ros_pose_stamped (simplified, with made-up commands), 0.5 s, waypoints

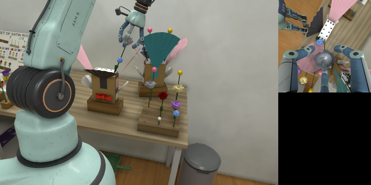R 381 -329 319, 6 33 -94, 87 -48 -11, 59, tips 0 -38 147, 32 19 147, -33 19 147. Base. Camera -524 -73 570, 83 -31 -47, -31 -95 7
pose: {position: {x: 0.3807, y: -0.3290, z: 0.3188}, orientation: {x: -0.852, y: -0.494, z: -0.111, w: 0.129}}
gripper: {position: 0.0593}
thumb: {thumb_x: 0.0000, thumb_y: -0.0377, thumb_z: 0.1465}
index: {index_x: 0.0324, index_y: 0.0186, index_z: 0.1467}
middle: {middle_x: -0.0327, middle_y: 0.0189, middle_z: 0.1471}
base: {forward: 0.0000, left: 0.0000, turn_left: 0.000}

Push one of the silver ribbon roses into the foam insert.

pose: {position: {x: 0.3789, y: -0.3417, z: 0.3545}, orientation: {x: -0.851, y: -0.496, z: -0.113, w: 0.132}}
gripper: {position: 0.0592}
thumb: {thumb_x: 0.0000, thumb_y: -0.0378, thumb_z: 0.1465}
index: {index_x: 0.0325, index_y: 0.0188, index_z: 0.1467}
middle: {middle_x: -0.0329, middle_y: 0.0189, middle_z: 0.1470}
